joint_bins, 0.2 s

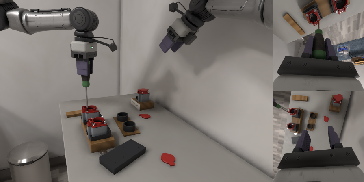R joints -19 37 -16 132 50 -62 -34, 294 -175 346, 29 60 -74, 91 -42 1, 50. L joints 14 34 -81 125 19 -95 2, 170 104 248, -1 4 -100, -99 -15 1, 29. Torso joints 692. Base. Camera -353 -271 372, 91 30 -30, 33 -94 4

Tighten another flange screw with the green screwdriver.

128 128 128 128 128 128 128 135 151 130 101 129 133 136 58 0 128 128 128 128
